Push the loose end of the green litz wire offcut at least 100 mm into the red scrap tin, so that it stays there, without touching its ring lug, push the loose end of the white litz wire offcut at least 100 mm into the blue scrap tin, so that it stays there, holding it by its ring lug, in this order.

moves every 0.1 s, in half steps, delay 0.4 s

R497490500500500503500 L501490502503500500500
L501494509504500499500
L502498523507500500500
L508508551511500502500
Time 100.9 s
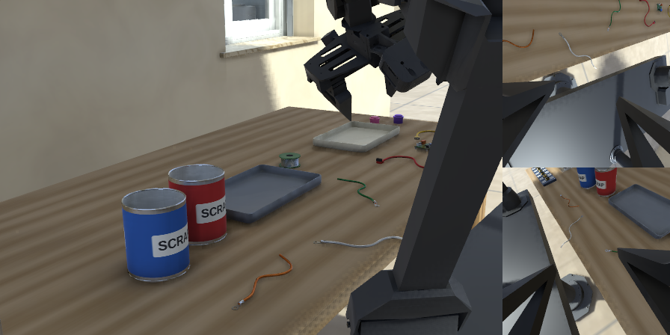C517 R596551545436564457443498582066 L538541452521583552587460528066

L512520585515500504496
L518530613520500507500
L519534635523500508500
L522534645526500508500
L522536650525498511497
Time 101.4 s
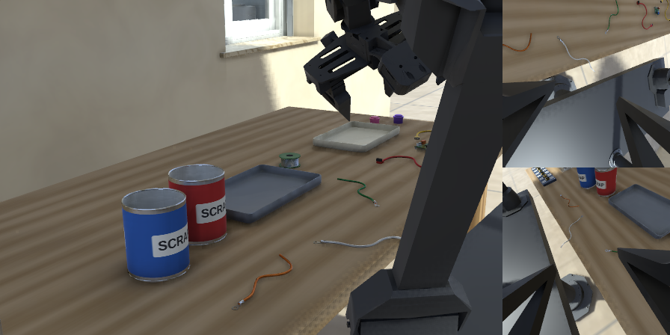C517 R596551545436564457443498582066 L538542457521581554588460526062

L522538650524498512500
L524542648521498515500
L523548647516500515500
L520552644513500515497
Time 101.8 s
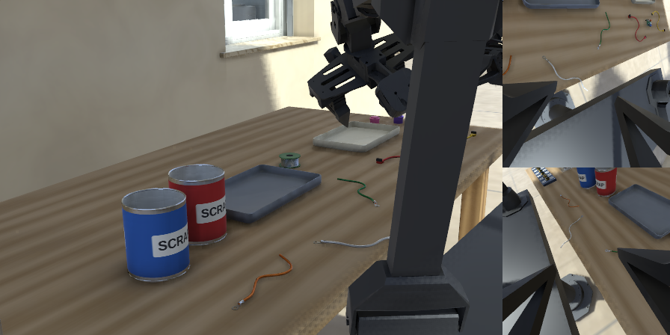C517 R596551545436564457443498582066 L540550477517576563590462523059

L521556641509500516500
L521556638505498516500
L522560635502498516500
L521564634497498517497
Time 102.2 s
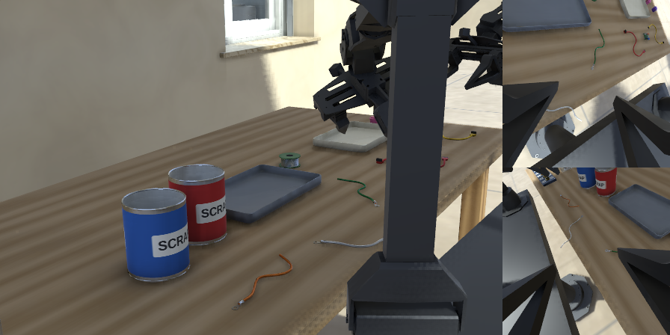C517 R596551545436564457443498582066 L543558499510572568592467521056

L519568632495500516500
L521568631492500516500
L522568625493500515500
L524568618494500512500
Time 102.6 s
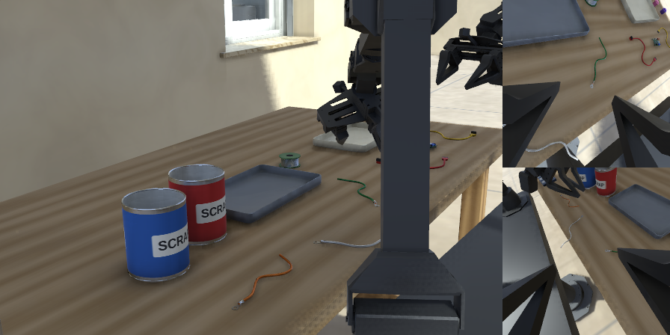C517 R596551545436564457443498582066 L545570519503573568594475523053

L529566598495500511500
L533564575
L533552548
L530534530
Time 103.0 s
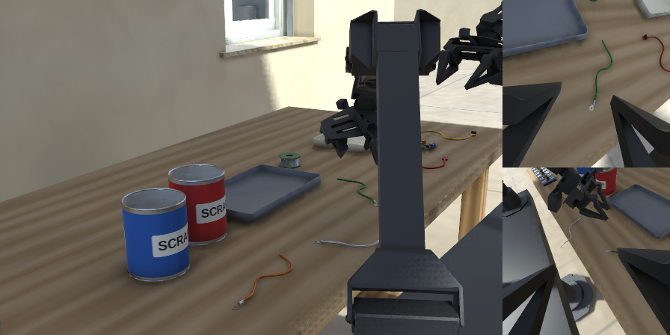C517 R596551545436564457443498582066 L548582538497577564596484524053

L521512519
L514494512
hold
hold
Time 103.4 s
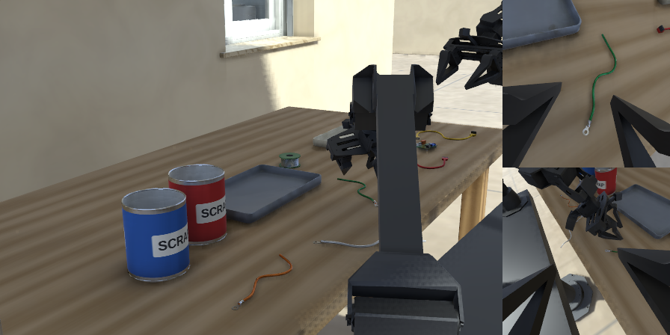C517 R596551545436564457443498582066 L552594547494579562596488524053

L506478508504500499494
L507482510
L510490510504500499482
L517502513
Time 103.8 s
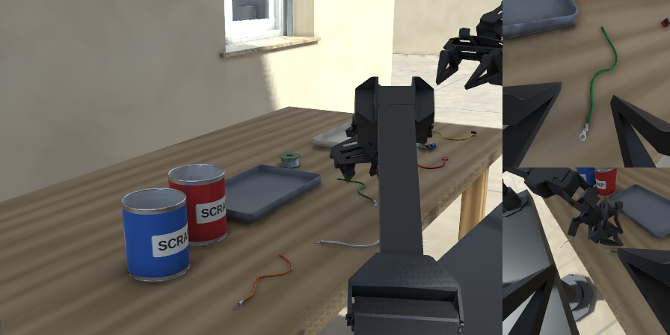C517 R596551545436564457443498582066 L553597547494579562596488524053

L521514515507500500485
L525522517
L526524518
L521520519
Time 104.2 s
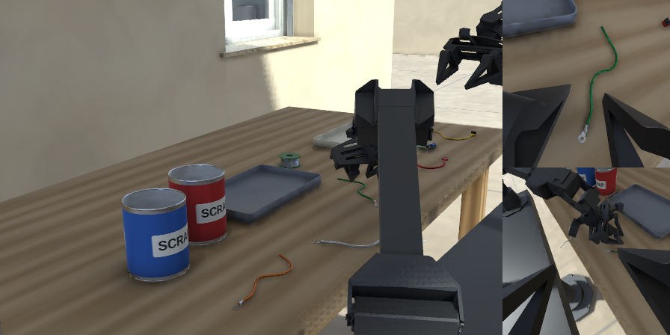C517 R596551545436564457443498582066 L553598548494579561596488524035

L517516517
L513508515507500500500
L509502513
L507506510
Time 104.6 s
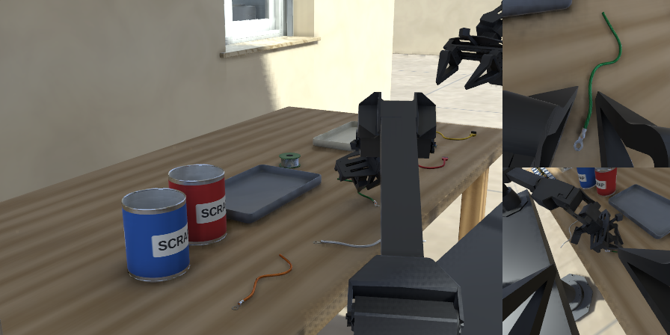C517 R596551545436564457443498582066 L556605549494578562596488525020

hold
L504508505
hold
hold
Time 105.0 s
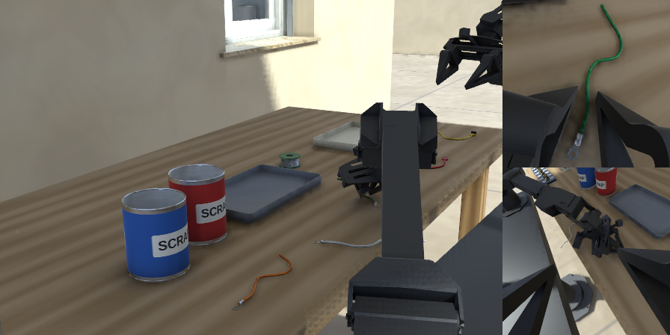C517 R596551545436564457443498582066 L557607551493577563596488524020

L504508502502500499500
hold
hold
L503504500500500500490
L503502500500500500480
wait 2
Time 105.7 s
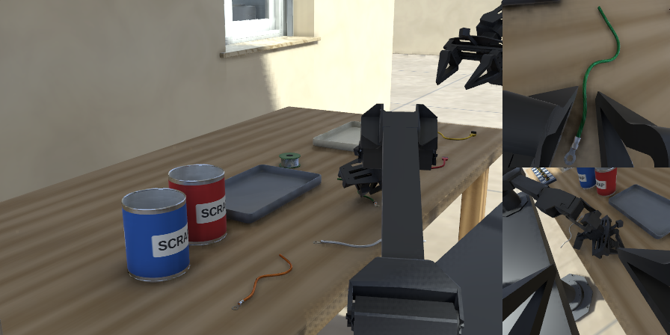C517 R596551545436564457443498582066 L557607551494576564596488524020

hold
L506464501
L503428500
L497392500502498496500
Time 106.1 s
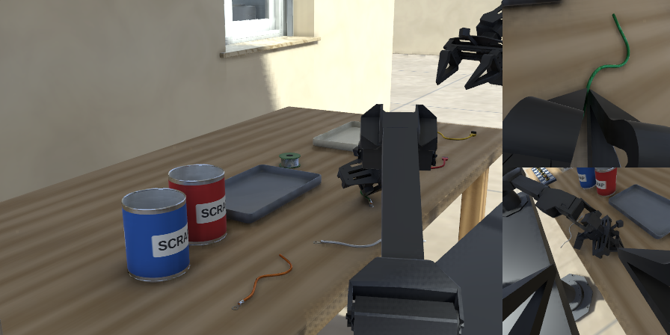C517 R596551545436564457443498582066 L557607551493576564596488524002

L488356501507494492500
L475320503513484483500
L462282505520470473500
L449266505525452460500
L438262500530438449500
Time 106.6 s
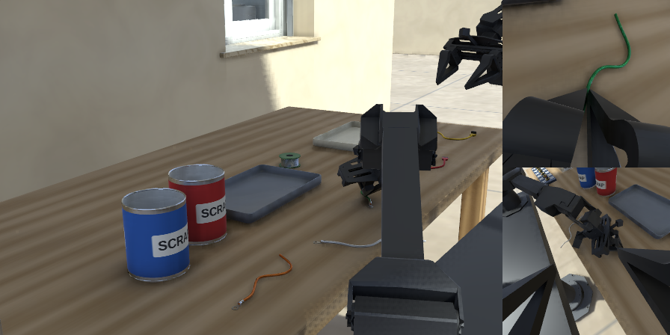C517 R596551545436564457443498582066 L557607549493579560596490525002

L427262491530428439500
L417260484532422432500
L409264470530420429500
L403272459527420428500
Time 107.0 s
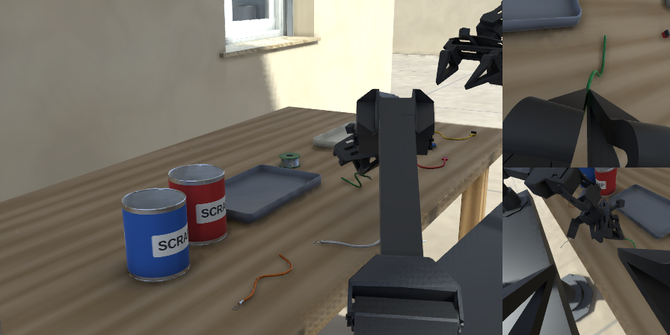C517 R596551545436564457443498582066 L552589548493579561588477541002

L402282447525422430500
L401290439523424429500
L401298431523424429500
L399310425523424429500
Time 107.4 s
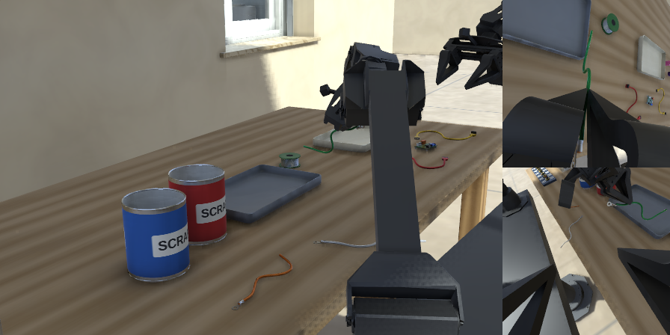C517 R596551545436564457443498582066 L540565547493575566551446567002

L398322421523424429500
L397336419521424430500
L397362419518426433500
L396388425515428435500
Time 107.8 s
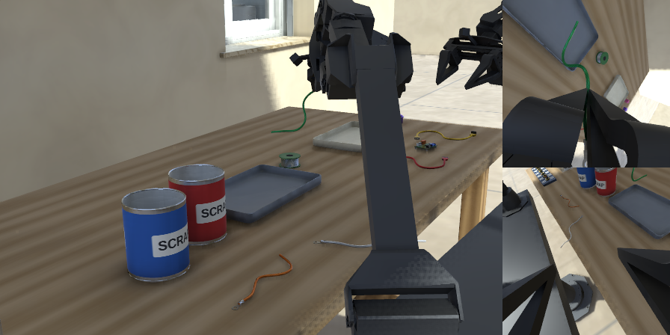C517 R596551545436564457443498582066 L526545539492575566496433575002

L391418438514430438500
L389448452514432441500
L387478464513436443500
L388502468511438447500
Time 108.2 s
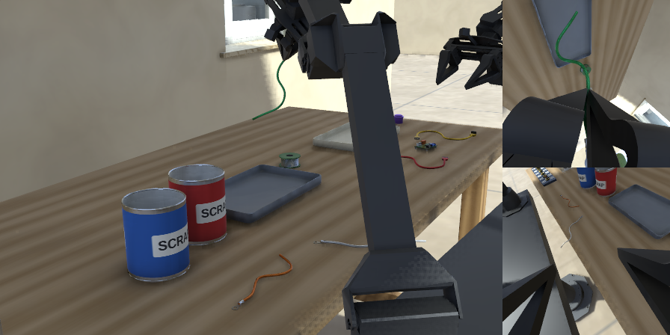C517 R596551545436564457443498582066 L509529529492574567438444555002

L395508465511442450500
L403502455510444453500
L415484441511448460500
L425460431511456467500
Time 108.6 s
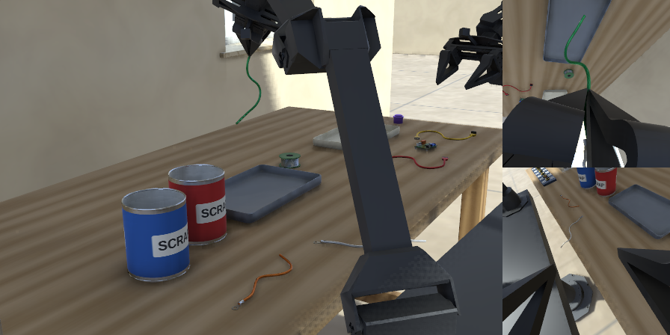C517 R596551545436564457443498582066 L494531525492576565411465530002

L443440428512466476500
L457428430512476486500
L471428440512484493500
L482430451512490496500
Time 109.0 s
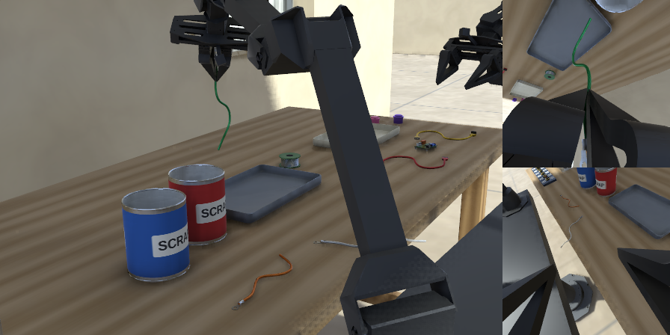C517 R596551545436564457443498582066 L479540520493579562401490502002

hold
L498440477
hold
hold
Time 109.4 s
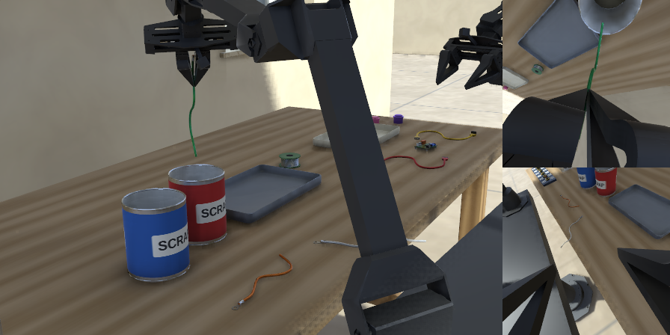C517 R596551545436564457443498582066 L472539511493579561401500489002

hold
hold
L503444488
hold
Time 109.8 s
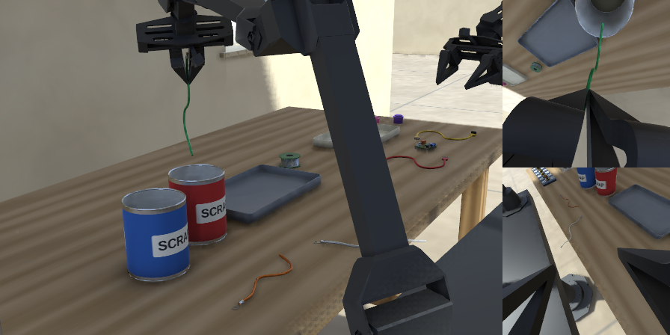C517 R596551545436564457443498582066 L471538509493579561401502487002

L505446486
L507452485
L511462485
L519476481
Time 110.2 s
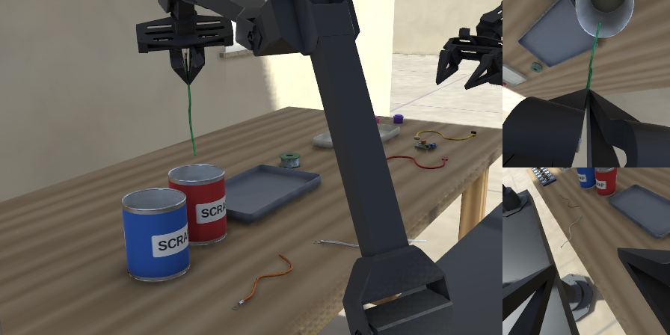C517 R596551545436564457443498582066 L471538509494579561401502487002

L525492480
L527508480
L527522480509500506500
L522534479506500505500
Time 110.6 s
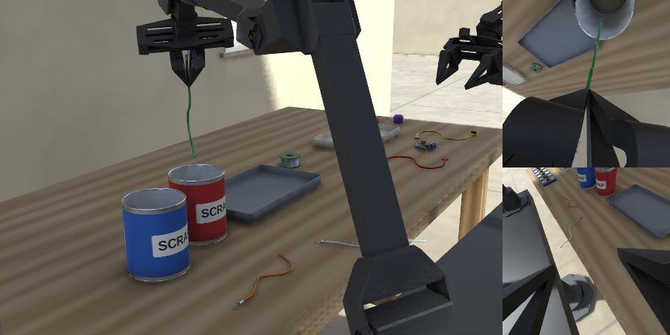C517 R596551545436564457443498582066 L471540509494579561401502487002

L517540480
L514544482505502504500
L510542483505502504500
L508536484505500504500
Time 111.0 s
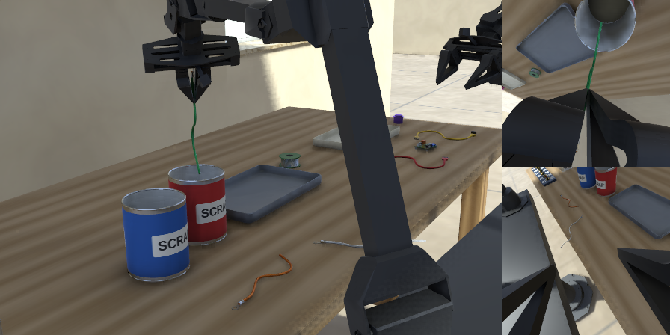C517 R596551545436564457443498582066 L474551506493579561401502486002

L507528485505500504500
L505520489505500504500
L504510492504500502500
L504502495
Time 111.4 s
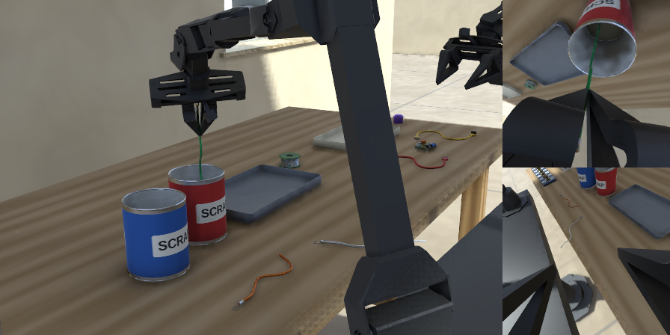C517 R596551545436564457443498582066 L475563504494581559401502487002

L503494498504500502500
L502488499
hold
hold
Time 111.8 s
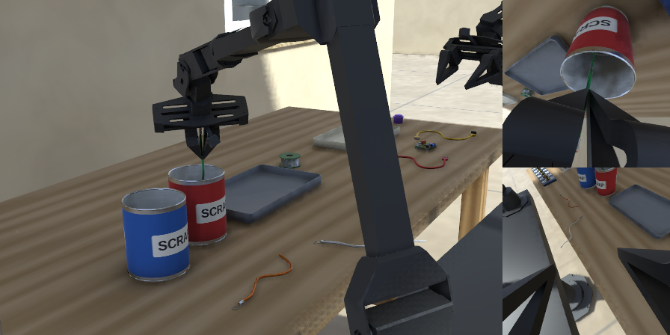C517 R596551545436564457443498582066 L476571502493581558401501487002

hold
L501466502508500504540
L501454502509500506540
L501450502511500505540
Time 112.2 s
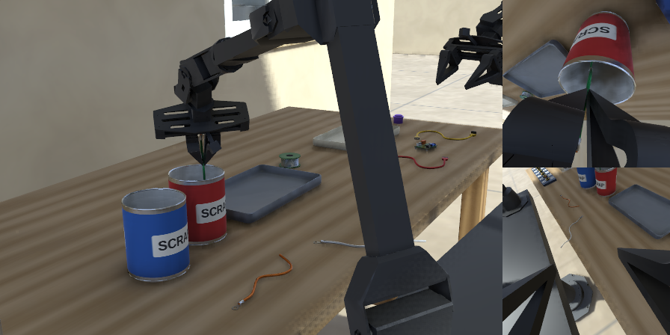C517 R596551545436564457443498582066 L476572501493581558401501487002

L501448502511500505516
hold
hold
hold
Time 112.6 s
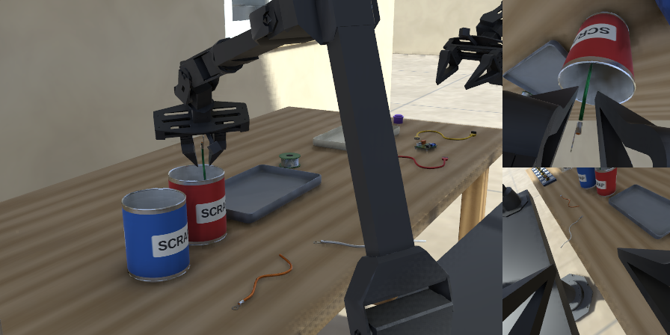C517 R596551545436564457443498582066 L476572501493582558401501487044

hold
hold
L502446493
L504438482
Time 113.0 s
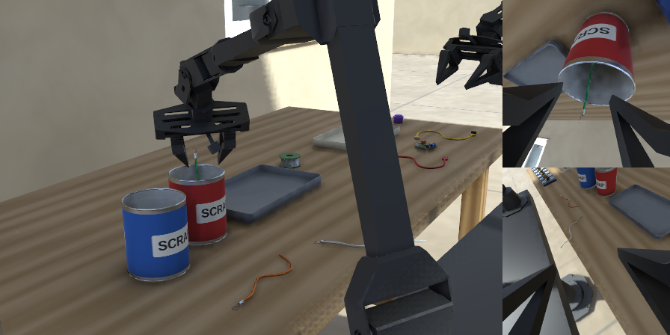C517 R596551545436564457443498582066 L476572501493581558401501487051

L508426460
L510416439509500506500
L512408415509502509500
L518410403508506514500
L530428419508518531500
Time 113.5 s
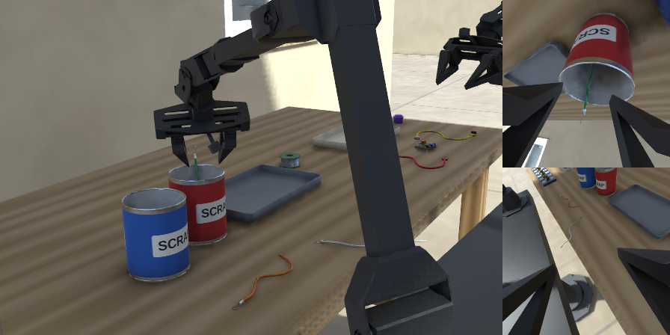C517 R596551545436564457443498582066 L477571500494581558401501487051

L542452445506530552500
L552474477502542570500
L562488497496550582500
L567494508489554587500
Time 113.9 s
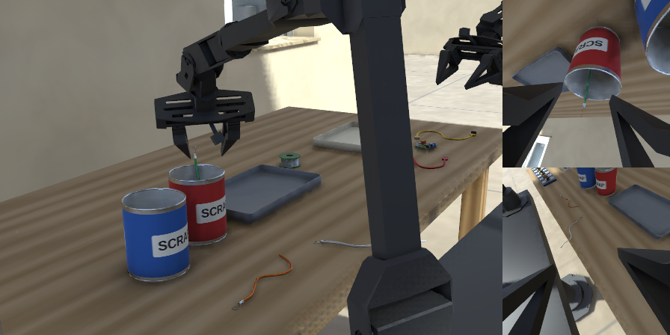C517 R596551545436564457443498582066 L479564489492581558401498489051

L567496511483554589500
L568498512475554585500
L568502512467554584500
L567510511457554576500
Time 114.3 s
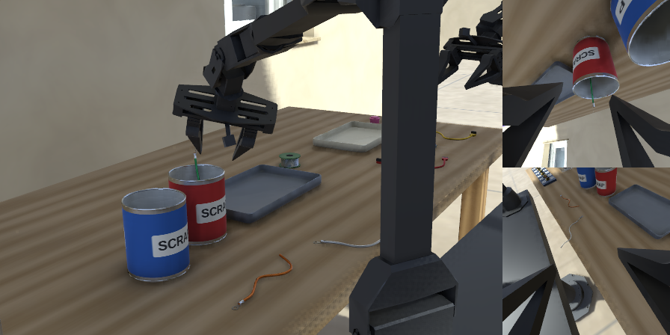C517 R596551545436564457443498582066 L486565484477578558407465510051

L563526508445552570500
L562538507438550560500
L563538511434550553500
L564538513432550542500
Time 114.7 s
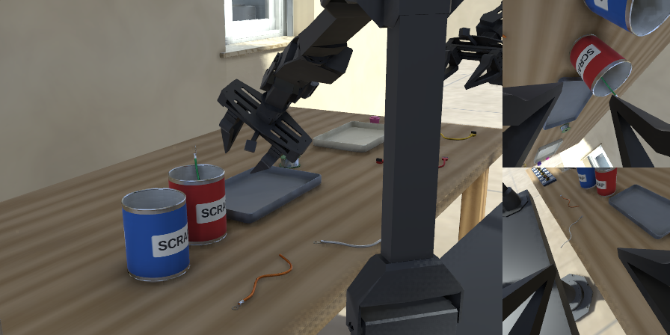C517 R596551545436564457443498582066 L497567485458573554442433545051

L564542513428552533500
L563546511428552523500
L564548510430552516500
L564552513435550510500
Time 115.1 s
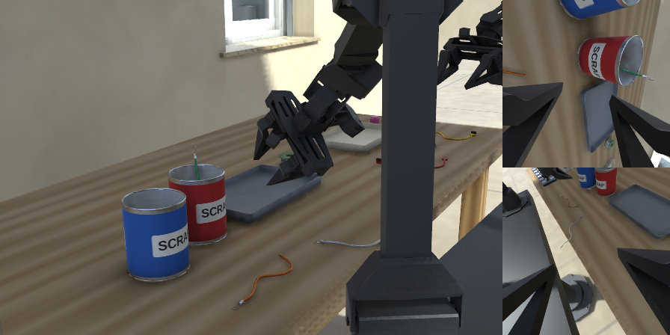C517 R596551545436564457443498582066 L505574486450576542474441576051

L563554516444548504500
L559558519458536501500
L552558524474524499500
L540550525
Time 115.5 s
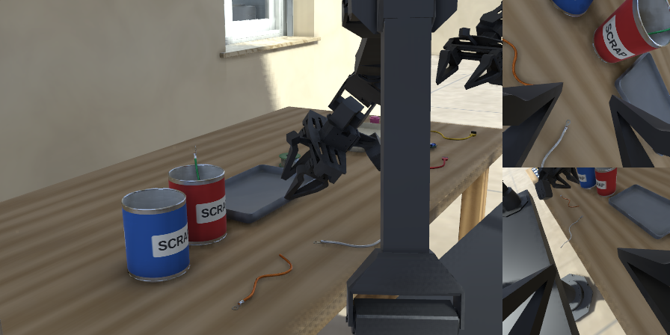C517 R596551545436564457443498582066 L514583486449582525506475597051

L531536522
L519518519500502500500
hold
hold
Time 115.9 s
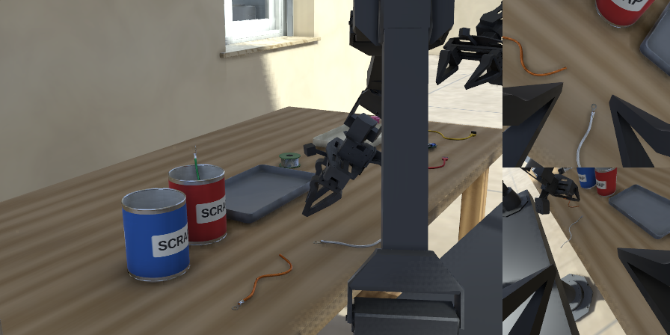C517 R596551545436564457443498582066 L522593488452586514525498597051

hold
L507494512504500499497
L509502516
L515516521504500499489
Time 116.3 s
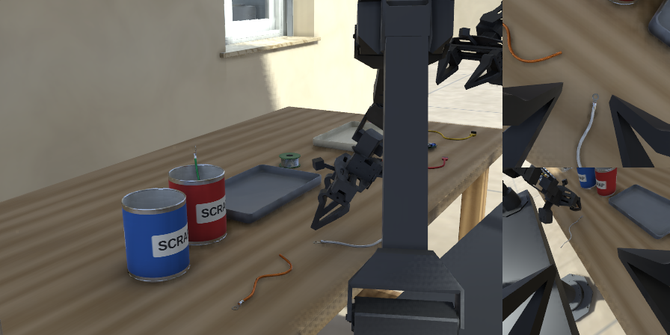C517 R596551545436564457443498582066 L524598490452587512526501597051

L517528527504500499479
L520536530
L518538531
L516534528
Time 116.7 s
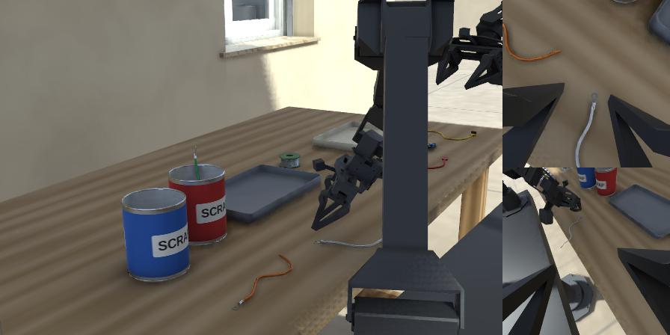C517 R596551545436564457443498582066 L525599490452587512526501597037

L512526523
L509516519504502499500
L508508514
hold
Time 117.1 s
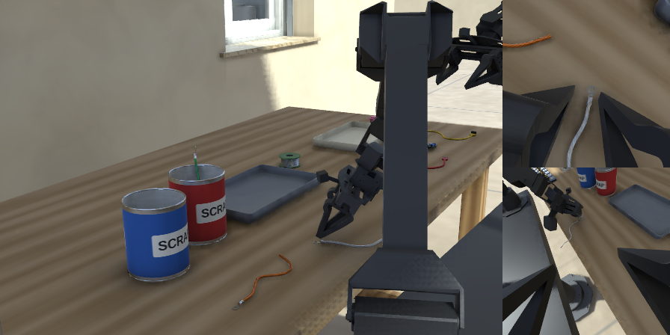C517 R596551545436564457443498582066 L527606493452587512525501597027

hold
L508500511502502499488
L508494511502504499475
L501478509504500499500
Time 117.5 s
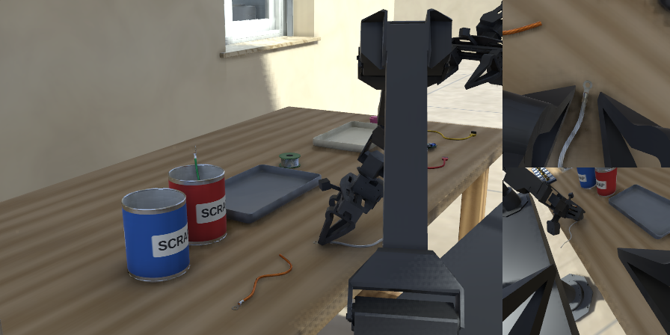C517 R596551545436564457443498582066 L527608494451586512525500597025

L500480507504500499513
hold
hold
hold
L500480507504500499483
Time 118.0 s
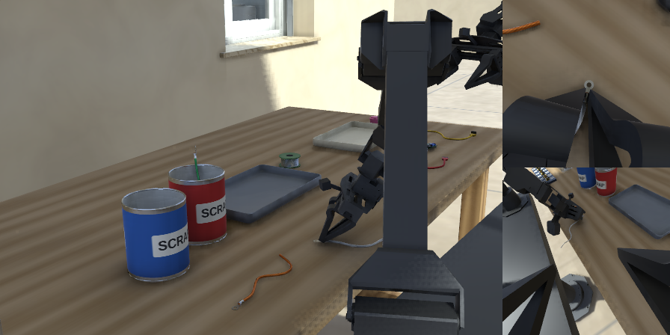C517 R596551545436564457443498582066 L528608494451586513525500597004

hold
hold
hold
hold
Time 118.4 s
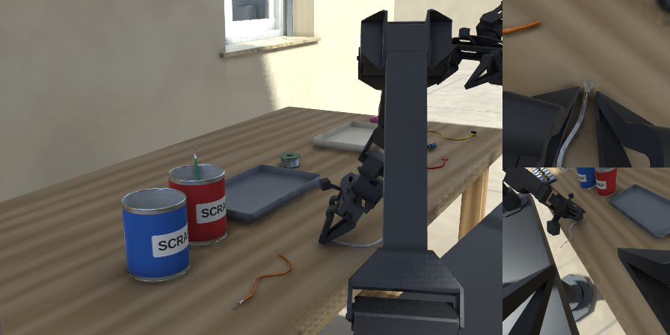C517 R596551545436564457443498582066 L528608494451586512525500597017

hold
L498468507
L496456505
L491430504
L486402505507500500500
L476372508511500502500
L466352508514502505500
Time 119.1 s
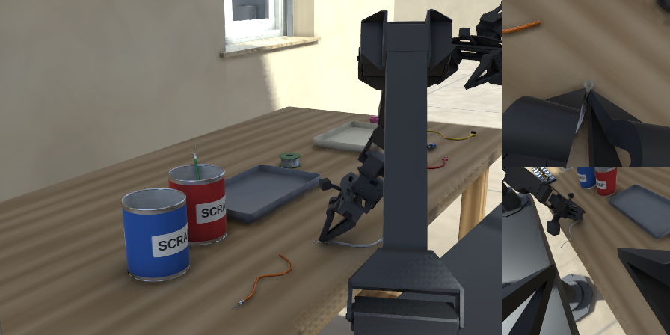C517 R596551545436564457443498582066 L528608494451587512525501597004

L449342505515502511500
L433338499516504515500
L415334495518506521500
L401334490519510526500
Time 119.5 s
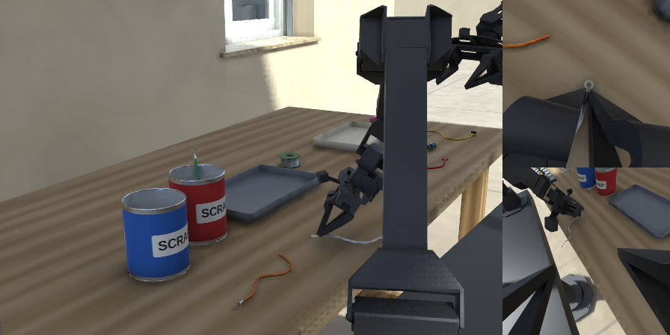C517 R596551545436564457443498582066 L526601493450586510526503597004

L393336482520510530500
L390338478521510532500
L389344477522510531500
L389350477521510529500
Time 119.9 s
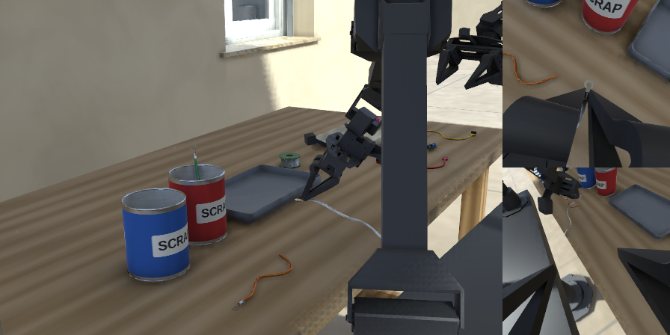C517 R596551545436564457443498582066 L516583492444581515529502596004

L385362475521510529500
L384372473521510529500
L380382471521510529500
L377392471520510527500
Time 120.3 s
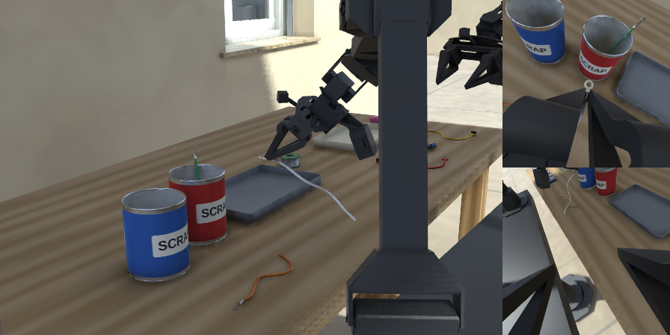C517 R596551545436564457443498582066 L498562489432569524535501594004

L374402470520510527500
L374410470519510526500
L373420469519510526500
L372426467519510526500
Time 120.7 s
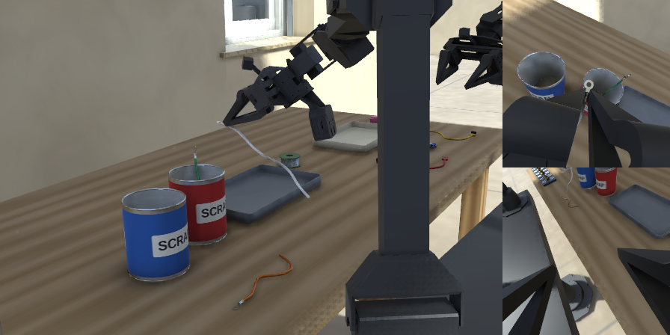C517 R596551545436564457443498582066 L483550487425559532539501592004

L372430467519508526500
L374432466519508526500
L376432466519508526500
L385436468518508524500
